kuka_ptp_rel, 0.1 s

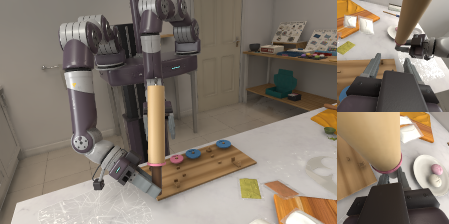R joints 25 75 9 78 -84 -49 -7, 576 -246 979, 56 57 -60, 83 -42 38, 26. L joints -53 54 23 98 34 -58 2, 454 -163 1062, 82 -32 -47, -32 -94 7, 66. Torso joints 915. Base. Camera 1032 -400 1387, -84 39 -37, 45 89 -9

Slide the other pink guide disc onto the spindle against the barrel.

R: GRIP(0.0)
L: PTP_REL {A1 -0.97, A2 -0.08, A3 0.11, A4 1.16, A5 3.99, A6 2.77, A7 -0.31}
